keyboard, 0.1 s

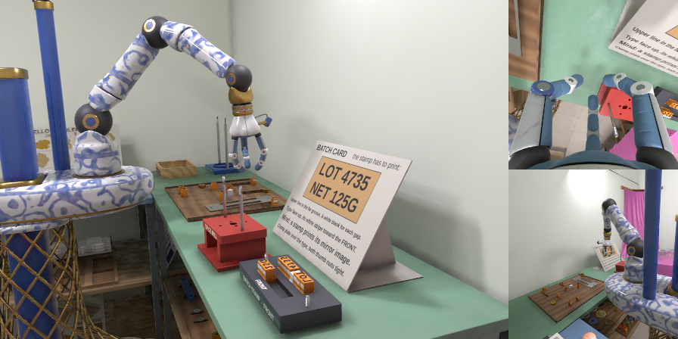R -23 221 1238, 7 100 5, 17 4 -99, 35, tips 0 -26 147, 22 13 147, -21 12 146. Base. Camera 422, -1 18 98, 100 3 0

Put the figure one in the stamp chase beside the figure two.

-
